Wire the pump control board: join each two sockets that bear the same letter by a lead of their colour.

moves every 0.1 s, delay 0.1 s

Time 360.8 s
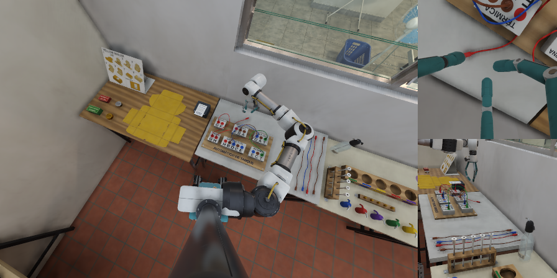C569 R570741407502600498405502530034t500460700i514508699m487507700e606662323

R521553514501457499500
R515556510501458499500
R510559506501461499500
R505559503501466499500
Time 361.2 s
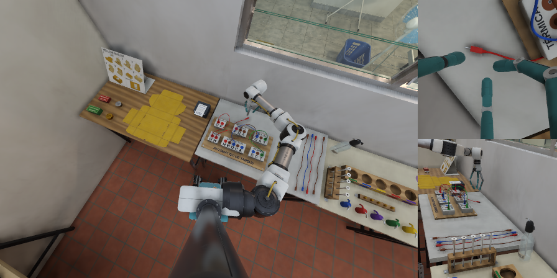C569 R577759412503600500402503483034t500460700i514508699m487507700e602669324

R502554500501477499500
R500545499
R499528498
R499513499
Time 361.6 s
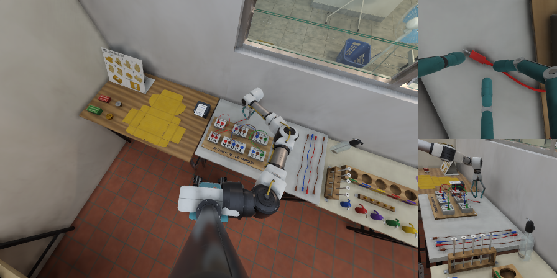C569 R579777412503600501409503459034t500460700i514508699m487507700e598678325

R498503499
hold
hold
hold
R500503499
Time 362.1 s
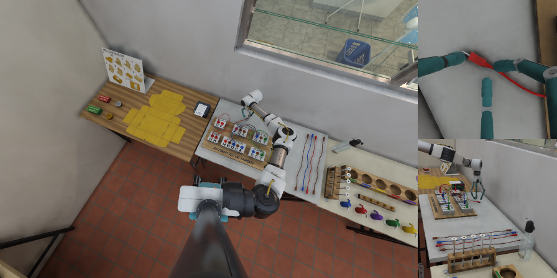C569 R578779413504600501409504458034t500460700i514508699m487507700e597680325

R501509500501500500500e494504503
R501514501
R501514501
R500513500
